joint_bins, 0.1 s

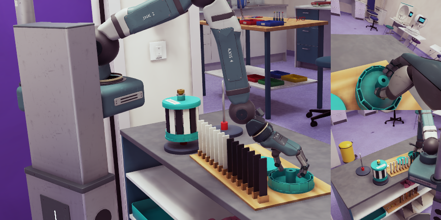R joints 58 59 112 -32 31, 371 -446 57, 34 5 -94, 13 -99 0, 46, tips 15 16 124, 21 77 126, 4 77 125. Torso joints 767. Base. Camera -900 -1119 628, 71 65 -25, 66 -75 -6

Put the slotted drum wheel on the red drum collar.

128 129 128 128 128 122 128 128 128 128 128 128 128 128 128 128 128 128 128
